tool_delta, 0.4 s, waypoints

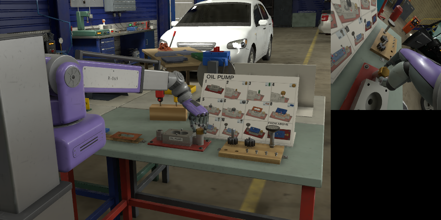R 129 491 1455, -1 100 0, 84 1 -55, 12, tips 14 25 122, 16 71 123, 7 32 70, -8 29 64, -18 31 57. Base. Camera 563, -1 27 96, 100 3 0

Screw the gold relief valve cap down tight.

R498501498499500418510t501494500i499505500m500503515r499501510l500501508 B500500500
